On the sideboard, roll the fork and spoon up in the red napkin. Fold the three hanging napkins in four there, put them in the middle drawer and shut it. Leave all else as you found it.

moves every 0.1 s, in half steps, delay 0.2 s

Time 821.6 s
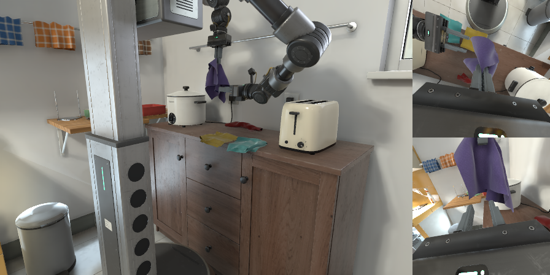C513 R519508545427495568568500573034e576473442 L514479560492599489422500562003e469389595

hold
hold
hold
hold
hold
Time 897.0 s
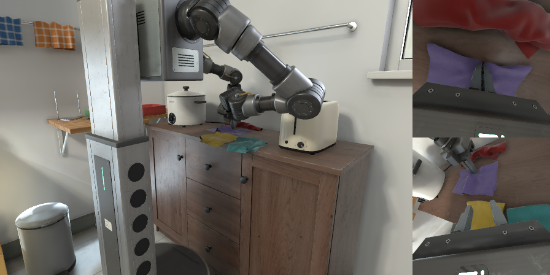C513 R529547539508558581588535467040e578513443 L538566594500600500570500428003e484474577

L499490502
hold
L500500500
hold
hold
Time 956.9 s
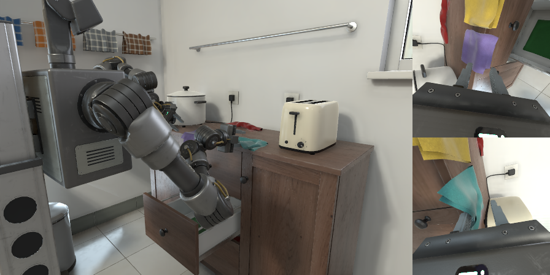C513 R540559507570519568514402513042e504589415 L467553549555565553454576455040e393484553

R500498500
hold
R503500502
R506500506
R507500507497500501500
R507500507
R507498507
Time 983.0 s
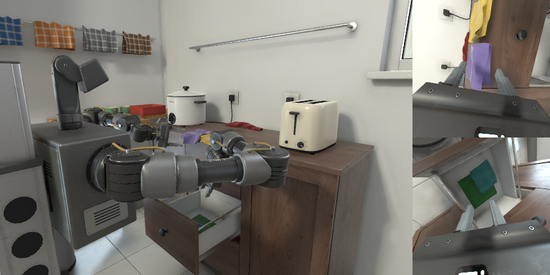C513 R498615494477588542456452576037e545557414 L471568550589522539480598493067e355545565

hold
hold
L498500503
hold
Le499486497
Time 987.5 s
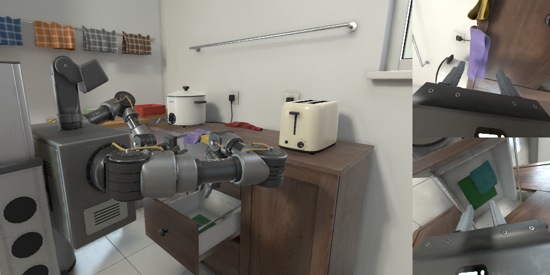C513 R496619497476589540452454575037e544559418 L474575555563494578504600504072e398526552

L513494506512508489500e537486469
L514494507508508491500e525490480
L513496509506506494500
L513496509504504498500
L515494510504504498500e508498491
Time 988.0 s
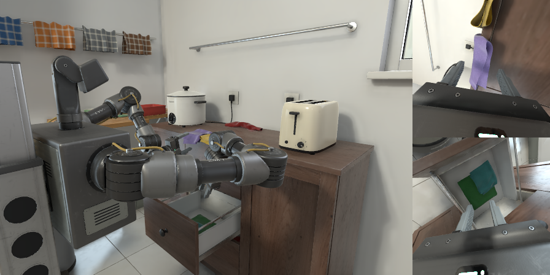C513 R496618497476589540452454575037e544559418 L478574557567479571515598515075e407520544

L515494510503504495500e508502496
L513496509503504495500e508502496
hold
L502498501
hold
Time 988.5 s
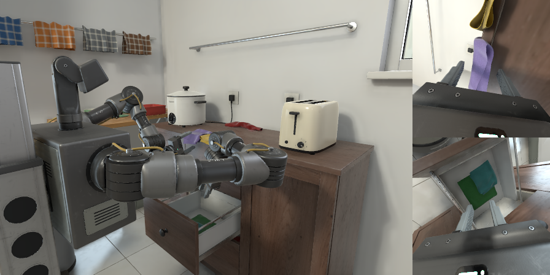C513 R496619497476589540452454575037e544559418 L482573559569474567519597518075e410520541

hold
L500500500500500500497
L499496502
L498492503
L497490505e489498509
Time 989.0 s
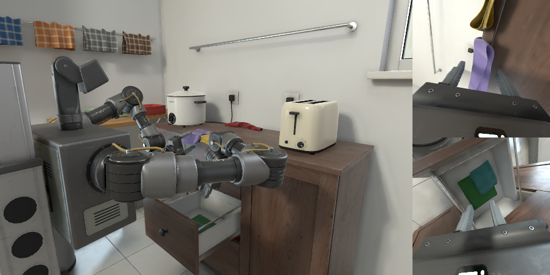C513 R496619497476589540452454575037e544559418 L482572559569474567519597518072e410519541

L495490504e489502509
L495490504e487500508
L498488503500500500497e488498507
L498488503
L496488502500500500493
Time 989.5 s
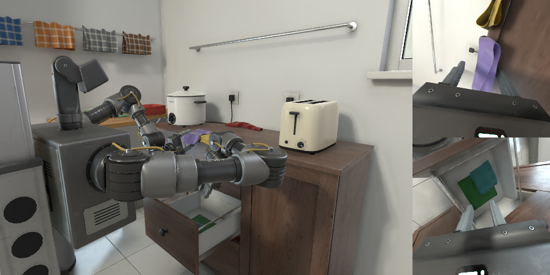C513 R496619497476589540452454575037e544559417 L481570560569474567519597518072e408519542

L496488502e487498508
L496490502499500502500e483500511
L496492502498500503497e482498510
L497490501498500503500e483496508
L498488503496500502497e483496508
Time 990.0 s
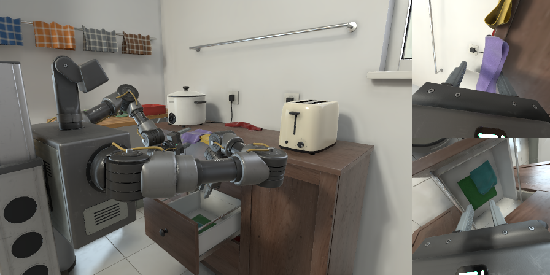C513 R496619497476589540452454575037e544559417 L480567561570475567518597517061e404518544

L498488503
L497488501498500503500
L499490502
L499494502
hold
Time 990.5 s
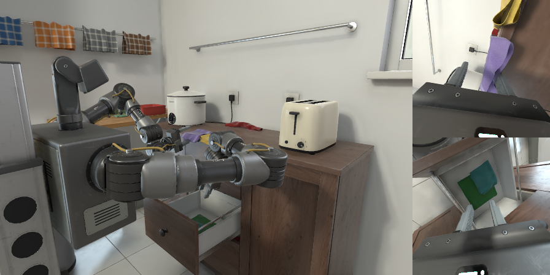C513 R496618497476589540452454575037e544559417 L479564562570479568515598515059e400516546

hold
hold
L500498500499500502496
L501494503496500502500
L501492503495500504492
L501490503494500506500
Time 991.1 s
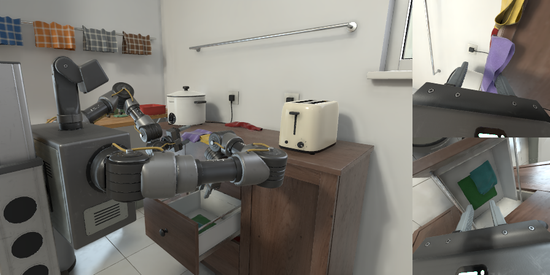C513 R496619497476589540452454575037e544559418 L479564562571480568514598514057e399516546

L501490503494500506496
L502490501496500507500
L501492498496500507500
L500490500495500504496
L502490501495500504500
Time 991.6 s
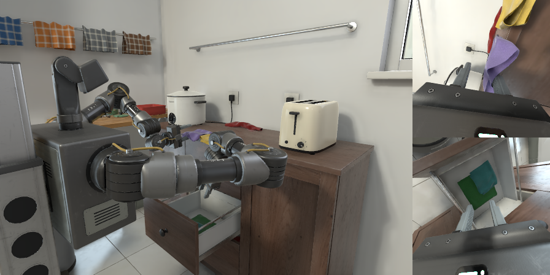C513 R496618497476589540452454575037e544559418 L480561562571487569509599509047e393515549

L503490502494500506500
L504492505
L504494505499500502500
L508492503499502502500
L508494506
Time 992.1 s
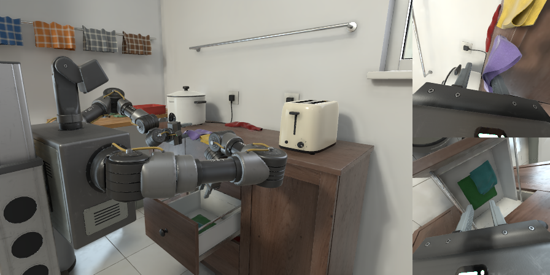C513 R496618497476589540452454575037e544559418 L480559564571493570505600505043e386521555

L507494507499500502500
L507498507
L506500509
L507496507499500502500
L509496508e506490494
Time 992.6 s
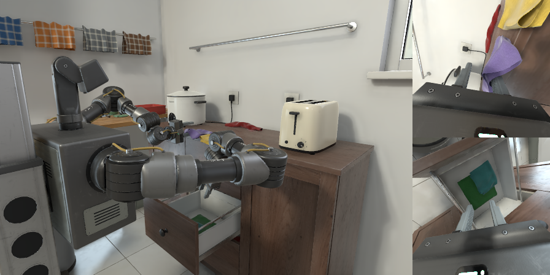C513 R496619497476589540452454575037e544559418 L483558565572495570504600504043e386518553

L508500510
L508498506
L505500503
L502500504
hold
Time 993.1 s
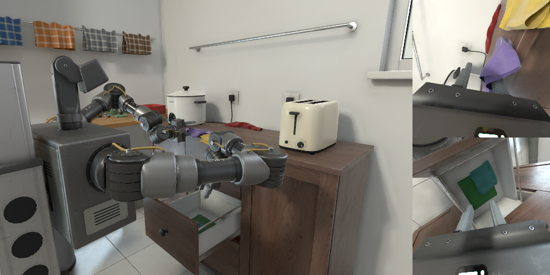C513 R496619497476589540452454575037e544559418 L485557567572496570503600503043e388516552

hold
hold
hold
L495500497
L493500493500500500492
L491500492
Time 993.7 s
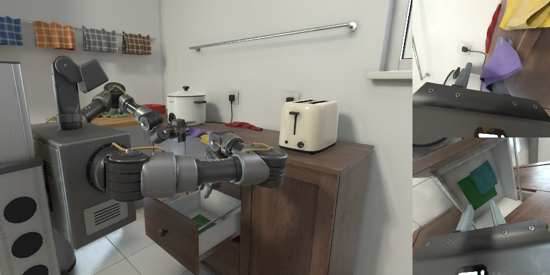C513 R496618497476589540452454575037e544559418 L485557567572496570503600503043e388515551

L491498492500500500481
L493500493
L496500495500500500487
L499500497
L500504500500500500495
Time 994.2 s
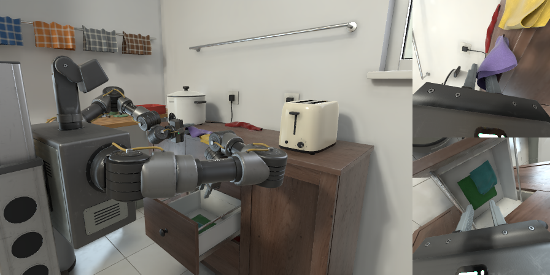C513 R496618497476589540452454575037e544559417 L483558565571496570503600503014e386520554

L500504500
L500504500
hold
hold
hold
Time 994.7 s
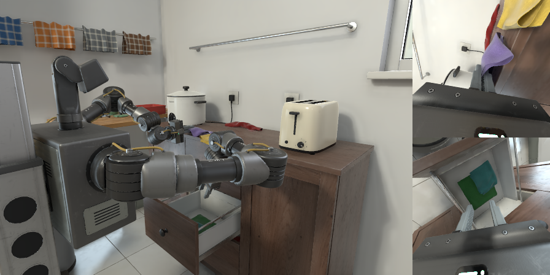C513 R496618497476589540452454575037e544559417 L483558565572496570503600503003e386520554

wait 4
R512480489502506501500 L506492494494502506500
R526460479503512502503 L507482500489502509500
R532452473503514502500 L503478507488500511500
R530452472503514502505 L502476504491500511500e505574515
R532454473503516502500 L502478508490498512500
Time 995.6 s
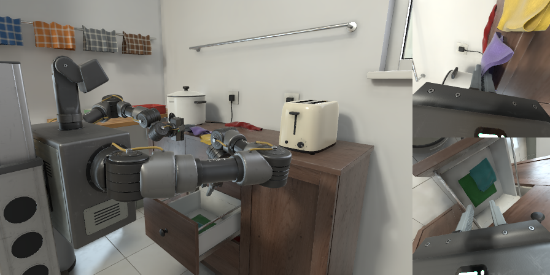C513 R500613494478588542457452577040e546557413 L484556566572503569498600497003e383529558

R531454475503516502500 L503480509490498512500
R529454474503514502500e508470455 L506478506488498511500
R532454473503514502500e506454451 L505478503488498511500e513460487
R532454473502514501500e504458454 L504478505487500513500e506450487
R528456475502514501503e503472459 L504480505490500512500e501454488
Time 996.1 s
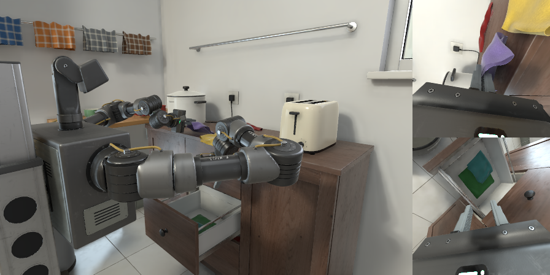C513 R508601486482586548469448580042e548550402 L485551567570518569487598487003e386536559

R517472485 L502488504493500507500e501470491
R506492494 L500496500
R502500501500500500500
hold
hold
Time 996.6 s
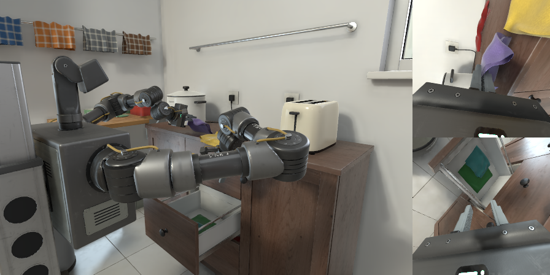C513 R513593482485585551476447582042e549543393 L485547568569528567480596481003e387527557

hold
hold
hold
hold
hold
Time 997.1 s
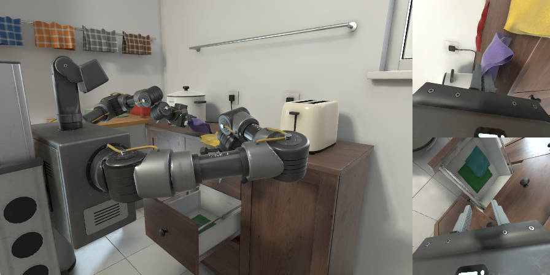C513 R513594482485585551476447582045e549543393 L485547568569527567481596481003e387527557

hold
hold
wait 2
L501482498494502508500e498472492
L502466497488502514500e496440481
L500460493485502516500e495430475
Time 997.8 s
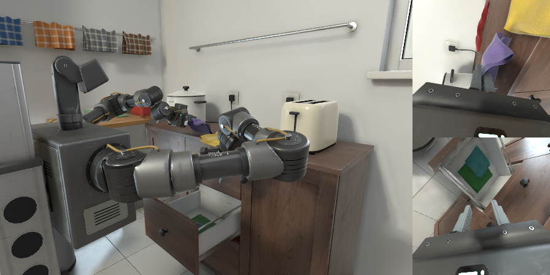C513 R513594482485585551476447581045e549543393 L485547568569527567481596481003e387527557

L501464491483504518500e496434473
L502468489483504518500e498438470
L503472488485504516500e502442468
L504478483485504516500e502448468
L502482482485504516500e504452469
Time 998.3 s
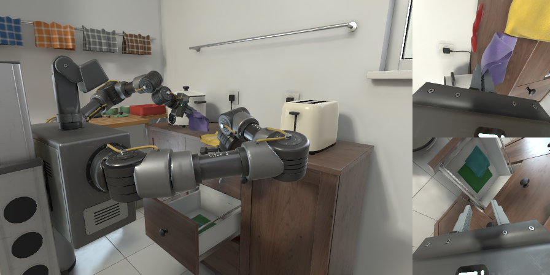C513 R513594482485585551476447582045e549543393 L486538566566545560466589470003e386511550

L500488478487512516500e494460477
L500492471490520515500e484470485
L495494463493524514500e484480492
L492494454493526514500e486488496
L491496444493526514500e489488495
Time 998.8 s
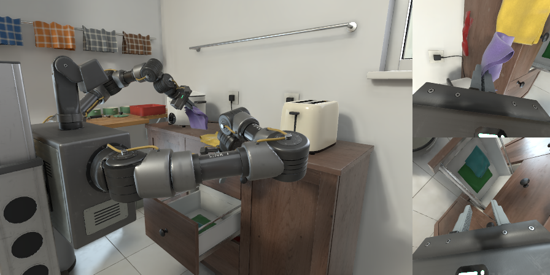C513 R513594482485585551476447581045e549543393 L486534561563561548451579464003e385499543

L489496440491526513500e491482489
L489496440491524513500e489476483
L491498441493524514500e495480485
L493498445493526514500e503486488
L497500450493526514500
